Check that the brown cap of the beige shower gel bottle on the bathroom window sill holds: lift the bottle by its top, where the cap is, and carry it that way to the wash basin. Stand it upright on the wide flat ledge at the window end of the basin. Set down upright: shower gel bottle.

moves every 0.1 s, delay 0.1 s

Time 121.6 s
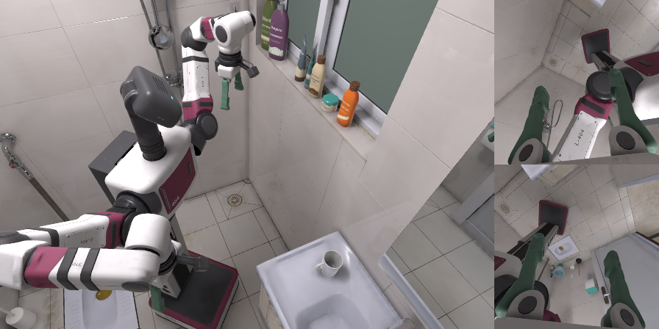C549 R456670309500600500463500407100e397616301 L488642446500600500462500407100e456614489

hold
R500501500 L500501500
R500505500e500506500 L500506500e500506500
R500511500e500512500 L500511500e500512500
R500516500e500517500 L500515500e499516499
R500520500e500520500 L500520500e500520500
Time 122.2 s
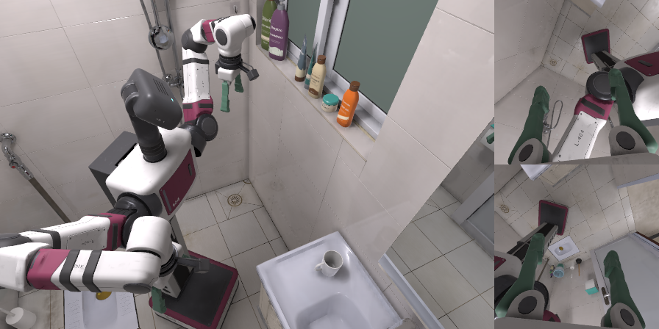C549 R456674309500600500463500407100e397621301 L488646446500600500462500407100e456618489

R500525500e500522498 L500525500e502523502
R500525500e500522498 L500525500e502523503
R500522500e500521499 L500522500e501521501
R500520500e500520500 L500520500e500520500
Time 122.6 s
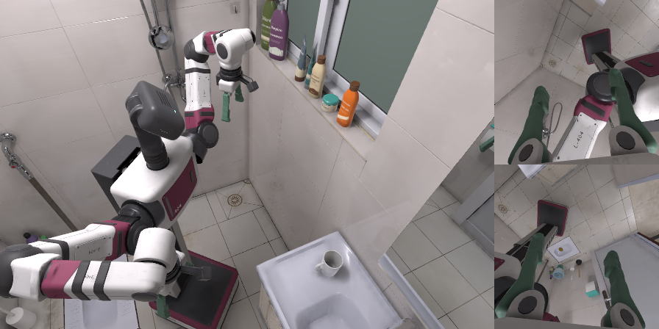C549 R456685309500600500462500407100e397631300 L488657446500600500462500407100e457628490

R500519500e500519500 L500519500e500520500
R500520500e500520500 L500520500e500520500
R500521500e500520500 L500521500e500521500
R500519500e500520501 L500520500e500520500
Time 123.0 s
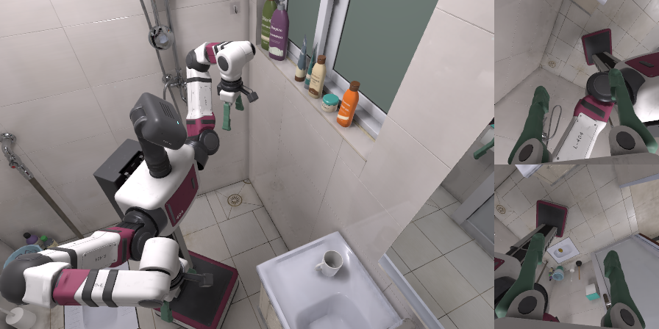C549 R456694309500600500463500407100e397640300 L488666446500600500462500407100e457637490

R500519500e500520500 L500519500e500520500
R500520500e500520500 L500520500e500520500
R500520500e500520500 L500520500e500520500
R500519500e500520500 L500519500e500520500
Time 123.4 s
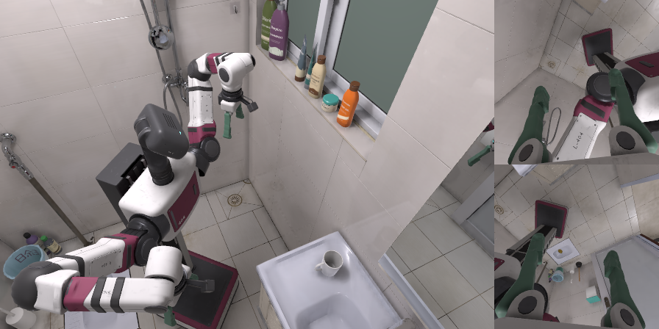C549 R456703309500600500463500407100e397649300 L488675446500600500462500407100e457646490

R500519500e500520500 L500519500e500520500
R500519500e500520500 L500519500e500520500
R500520500e500520500 L500520500e500520500
R500520500e500520500 L500520500e500520500
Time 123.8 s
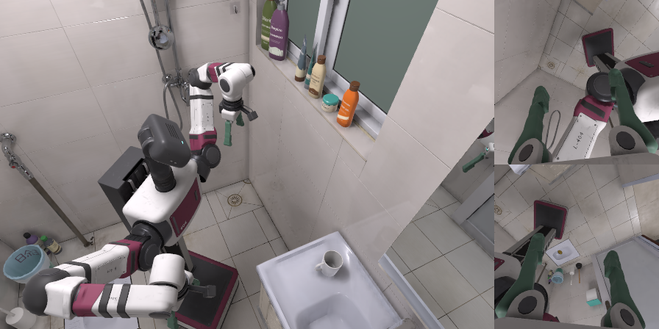C549 R456712309500600500463500407100e397658300 L488684446500600500462500407100e457655490

R500519500e500520500 L500519500e500520500
R500516500e500518502 L500516500e498518498
R500511500e499515503 L500511500e497515496
R500505500e499508502 L499505500e498508498
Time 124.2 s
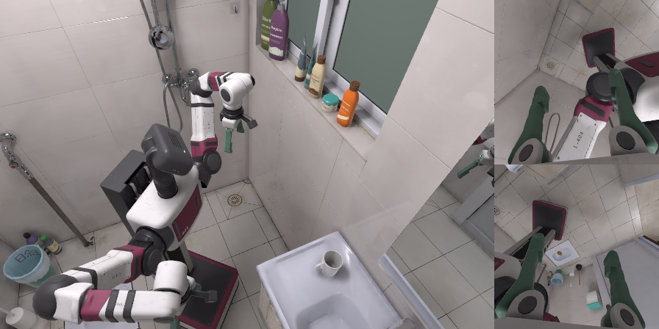C549 R456719309500600500463500407100e397666301 L488691446500600500462500407100e456663489

hold
hold
hold
R500501501 L501500500499500500460
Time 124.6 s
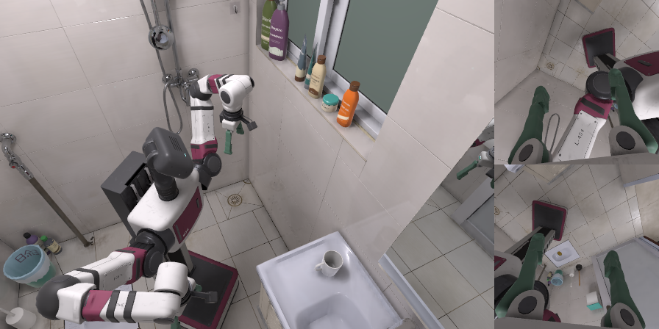C549 R456720309500600500463500407100e397666301 L488692446500600500462500407100e456663489

L505498498496497503460
L508495496492493506460
L512491493487490509500
L515487492484487512460
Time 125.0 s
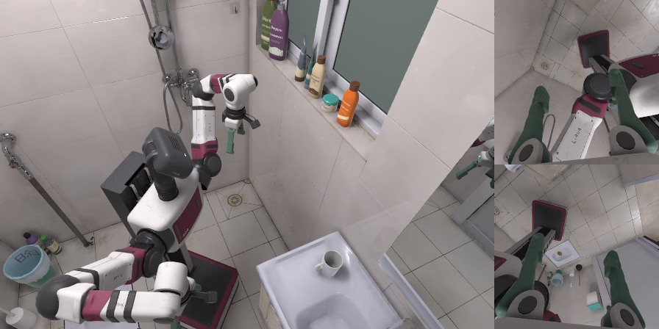C549 R456720309500600500463500407100e397666301 L490690444494599491469490405096e462665491

L518484491482483516460
L519481491480481518464
L520479492480480519500
L520478492480480519500
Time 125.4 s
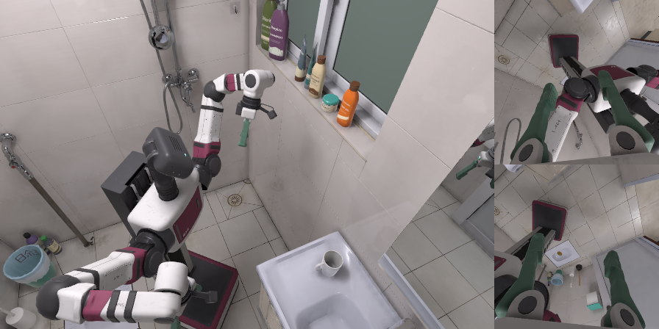C549 R456720309500600500463500407100e397666301 L498682440476588460501459409061e472668493

L520477492480479520500
L521475493481479520500
L522472494481480521500
L522471494481481522500
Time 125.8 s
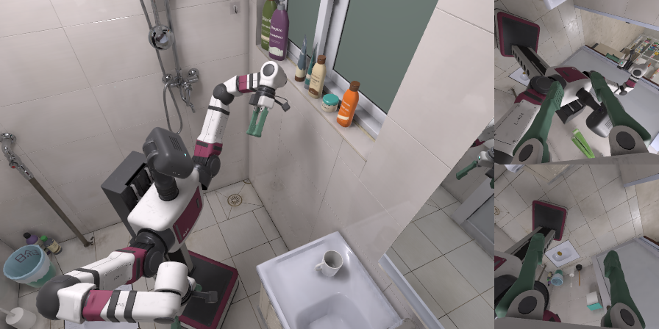C549 R456720309500600500463500407100e397666301 L507671437470563428543442431048e479673495

L523469495481481522500
L524467496481481522500
L525467497480482523500
L526467498480483523500
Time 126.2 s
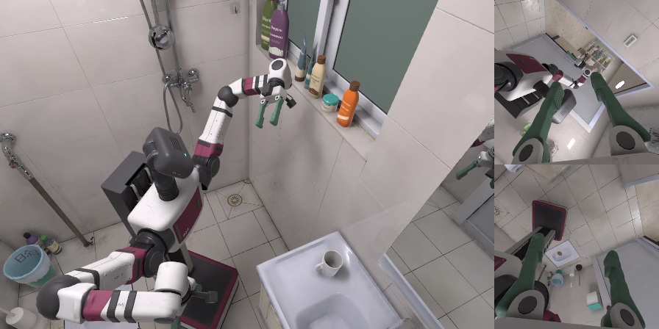C549 R456720309500600500463500407100e397666301 L518658435478530407578448465048e482678498

L528466500479485524500
L529467502479485524500
L530468504479486525500
L530469506478487525500
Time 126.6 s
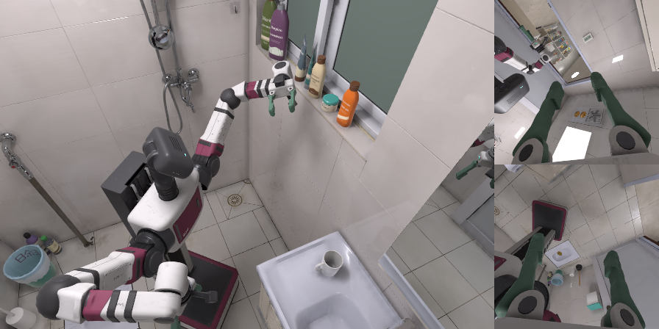C549 R456720309500600500463500407100e397666301 L530643436496495400597476497048e484683500

L531472509478488524500
L532474511477489524500
L533476513476489524500
L533478514476490524500
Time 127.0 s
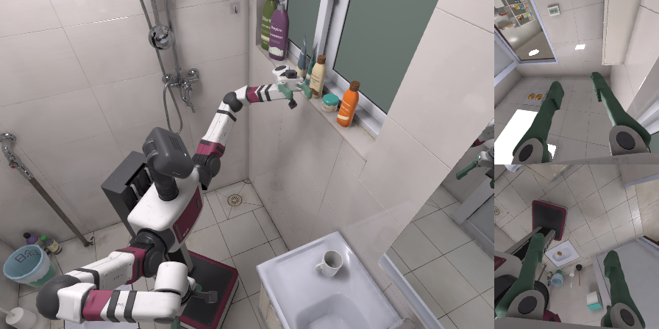C549 R456720309500600500463500407100e397666301 L544631440520465408597517515048e487690503

L531481516475491523500
L529484517474491522500
L528485519473492521500
L526488522473492520500
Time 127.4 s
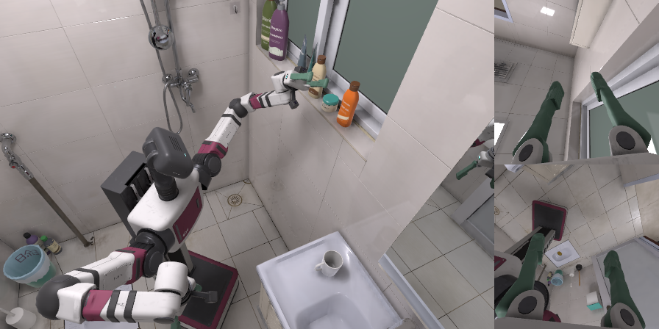C549 R456720309500600500463500407100e397666301 L558624448547446430582555513048e494699503

L522490524472492519500
L518491526470492517500
L514494527469492515500
L511497528469493514500
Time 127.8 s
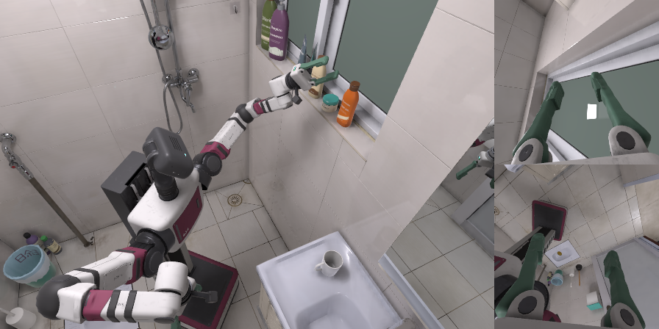C549 R456720309500600500463500407100e397666301 L568620459570439462562578491048e501704500

L507500530468493512500
L503503531468493511500
L499505531468493510500
L496508531467493509500
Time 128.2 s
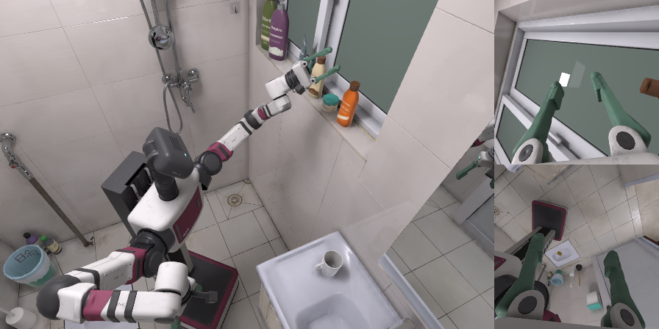C549 R457720309500600500463500407100e397666301 L571620472583445498550576458048e510706493

L495512531466493508500
L494516531466493508500
L493519531467493507500
L491521531467492506500
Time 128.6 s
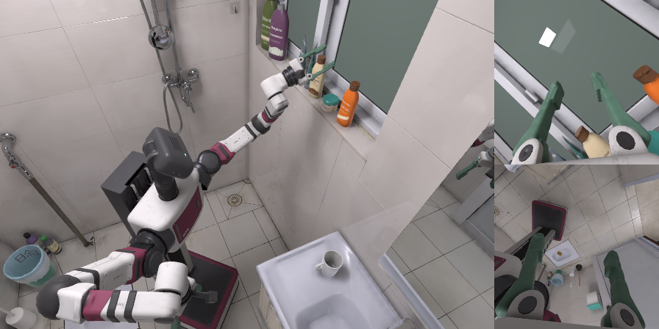C549 R456720309500600500463500407100e397666301 L569626486588464530546553429048e516705486

L490523532466491506500
L490524532467491506500
L491521531472492505500
L492517528477493504500
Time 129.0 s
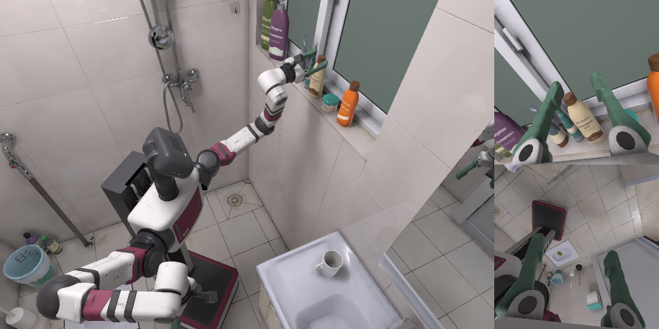C549 R456720309500600500463500407100e397666301 L566637500586493551552518416048e518700482

L493513523483494502500
L495509517489495501500
L498504509494497501500
R500500499 L499501502
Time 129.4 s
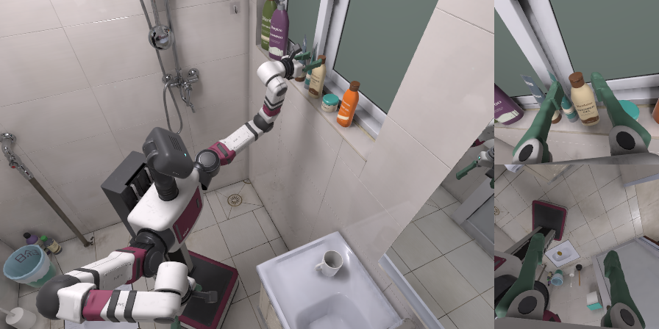C549 R456720310500600500463500407100e397666301 L564642509581508558558500418048e517698483

hold
hold
L505503504500500500494
L512507509
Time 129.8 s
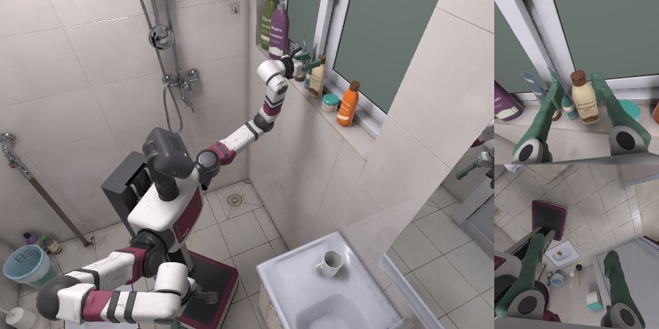C549 R456720309500600500463500407100e397666301 L564642509581509558558500419048e517699483

L518511513
L522513515
L522511515
L518507513
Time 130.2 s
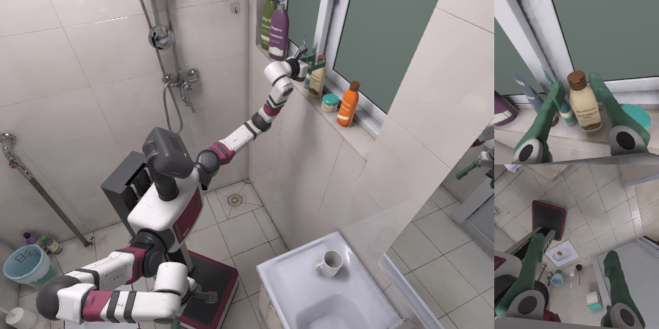C549 R456720309500600500463500407100e397666301 L572647515581509558558500419042e515702487

L512503508
L507500504
hold
hold
